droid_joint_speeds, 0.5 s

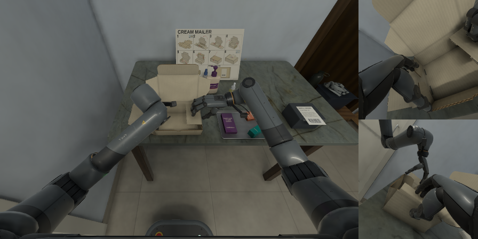R joints 31 29 -13 81 100 -81 -70, 584 -94 823, 1 52 -85, 0 85 52, 45, tips 17 16 124, 26 78 125, 6 78 124, -15 78 121. L joints 26 25 -37 111 9 -95 56, 565 108 830, -6 0 -100, -98 -16 6, 96, tips 17 13 122, 29 -106 123, 6 -107 125, -18 -107 121. Torso joints 582. Base. Head 0 50. Camera 126 0 1333, 64 0 -76, 0 -100 0

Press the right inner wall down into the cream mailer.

[0.00, 0.00, 0.00, 0.00, 0.00, 0.00, 0.00, 0.56, 0.000, 0.000, 0.000, 0.000, 0.000, 0.000, 0.000, 0.000, 0.000, 0.000, 0.000, 0.000, 0.03, 0.09, 0.15, 0.11, 0.29, 0.09, -0.36, 0.31, 0.000, -0.044, 0.004, -0.002, 0.033, 0.002, 0.000, 0.036, 0.000, 0.003, 0.031, 0.000, 0.000, 0.000, 0.000, 0.000, 0.00, 0.00]
